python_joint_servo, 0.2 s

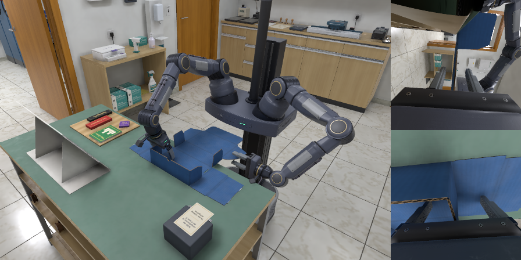R joints -7 72 -5 51 -13 78 13, 574 -130 18, -31 0 -95, 0 -100 0, 110. L joints 67 82 37 93 11 64 -50, 375 147 2, 0 -100 0, 0 0 100, 44. Torso joints 575. Base. Camera 1247 635 770, -65 -55 -53, -65 76 0
right.servo_j([-0.119, 1.259, -0.079, 0.889, -0.233, 1.353, 0.230])
right.gripper.move(0.110)
left.servo_j([1.163, 1.427, 0.650, 1.619, 0.187, 1.116, -0.869])
left.gripper.move(0.044)
torso.move(0.575)
base.move(0.000, 0.000, 0.000)

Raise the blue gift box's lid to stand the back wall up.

right.servo_j([-0.115, 1.285, -0.079, 0.861, -0.231, 1.388, 0.223])
left.servo_j([1.130, 1.467, 0.663, 1.672, 0.192, 1.008, -0.872])
